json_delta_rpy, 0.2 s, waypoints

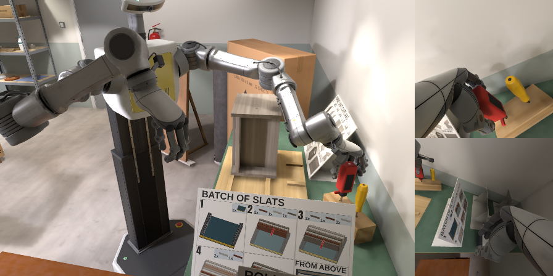R 654 -292 1185, -17 0 -98, 97 17 -17, 24, tips 15 30 134, 24 70 136, 7 71 135, -12 72 131. L 838 301 922, 0 10 -100, -52 -85 -9, 72, tips 11 -7 133, 25 -95 135, 7 -95 135, -12 -95 132. Base. Camera 1156 -615 1509, -67 59 -45, 67 74 -3

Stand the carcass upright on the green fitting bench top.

{"right": {"position": {"x": 0.4, "y": -0.3, "z": -0.2}, "grip": 0.22, "thumb": {"thumb_x": 0.4, "thumb_y": 0.0, "thumb_z": 0.0}, "index": {"index_x": 0.0, "index_y": 0.1, "index_z": 0.0}, "middle": {"middle_x": 0.0, "middle_y": -0.3, "middle_z": 0.2}, "ring": {"ring_x": 0.0, "ring_y": -0.2, "ring_z": -0.1}}, "left": {"position": {"x": -0.4, "y": -1.1, "z": 27.0}, "rotation": {"roll": 0.0, "pitch": 0.4, "yaw": -0.1}, "grip": 0.70, "thumb": {"thumb_x": -0.4, "thumb_y": -0.4, "thumb_z": 0.0}, "index": {"index_x": 0.0, "index_y": 0.3, "index_z": -0.1}, "middle": {"middle_x": 0.2, "middle_y": 0.2, "middle_z": -0.1}, "ring": {"ring_x": 0.0, "ring_y": -0.2, "ring_z": 0.0}}}
